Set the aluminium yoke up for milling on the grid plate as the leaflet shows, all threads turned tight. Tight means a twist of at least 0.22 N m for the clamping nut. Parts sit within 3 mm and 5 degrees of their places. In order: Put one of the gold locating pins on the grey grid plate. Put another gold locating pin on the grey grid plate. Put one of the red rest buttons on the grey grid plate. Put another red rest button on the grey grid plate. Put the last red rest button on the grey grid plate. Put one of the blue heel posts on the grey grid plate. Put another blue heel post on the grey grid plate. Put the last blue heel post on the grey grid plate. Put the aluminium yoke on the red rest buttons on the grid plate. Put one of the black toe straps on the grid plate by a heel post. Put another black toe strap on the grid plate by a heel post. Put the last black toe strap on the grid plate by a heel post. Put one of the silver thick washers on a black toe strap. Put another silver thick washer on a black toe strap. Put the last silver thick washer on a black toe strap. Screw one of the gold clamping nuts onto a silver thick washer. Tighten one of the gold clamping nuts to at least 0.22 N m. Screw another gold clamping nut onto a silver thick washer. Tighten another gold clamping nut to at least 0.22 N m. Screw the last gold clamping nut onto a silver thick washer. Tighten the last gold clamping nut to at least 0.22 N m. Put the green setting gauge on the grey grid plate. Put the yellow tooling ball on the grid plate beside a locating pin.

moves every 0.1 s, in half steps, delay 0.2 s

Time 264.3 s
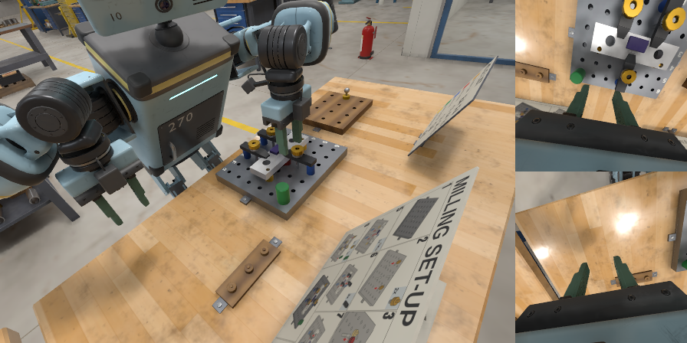C541 R424587331499600500568500573045e353560321 L504589375500600500566500575043e533540448

L555500597500494500500
L555500595500494500500
L555500595502492502500e524508602
L555500595502492502500e516508601
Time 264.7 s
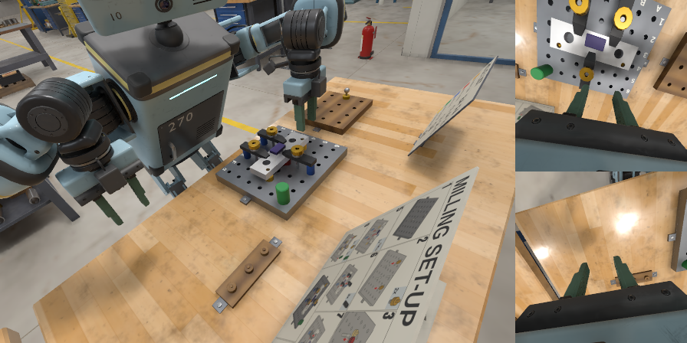C541 R424587331499600500568500573045e353559321 L517589396500600499562500578043e543541469

L555500595502494500500e510512603
L553502595502494500500
L553502595500492500500
L555500593500492500500
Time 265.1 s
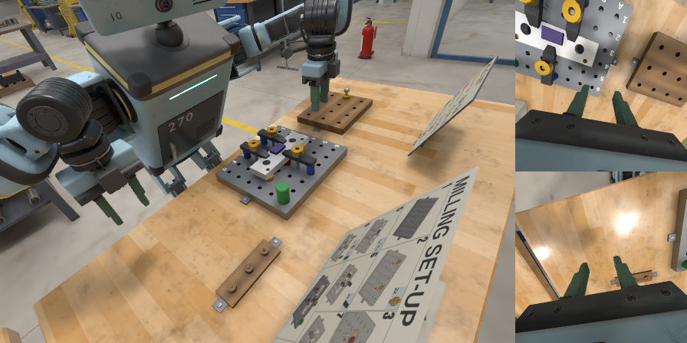C541 R424587331499600500568500573045e353560321 L529588417500600500558500582043e548544493

L555500595502494500500
L553500595502494500500e477518591
Re496496500 L553500593500494500500
L553500593500494500500
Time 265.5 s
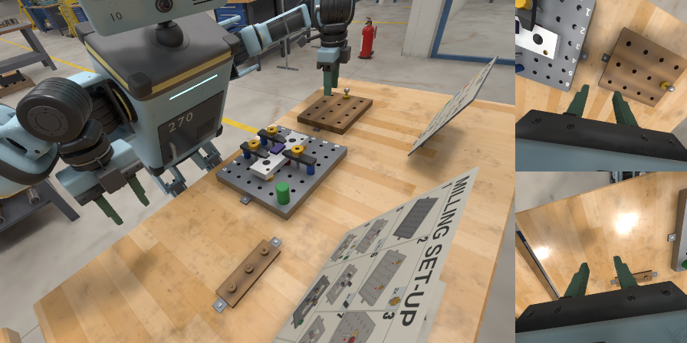C541 R424587331499600500568500573045e353560321 L541589438500600500553500585043e546549515

L555502595502494500500
L555504595502494500500
L553514589500494500500
L549534585500494500500
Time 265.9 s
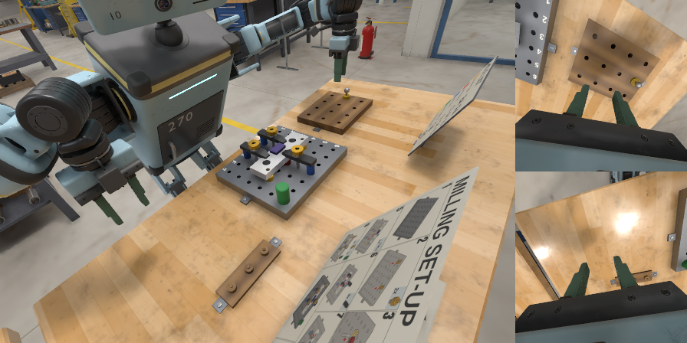C541 R424587331499600500568500573045e353559321 L554589460500600500549500587043e539554533

L538556568
L524570543
L513564521
L506546508
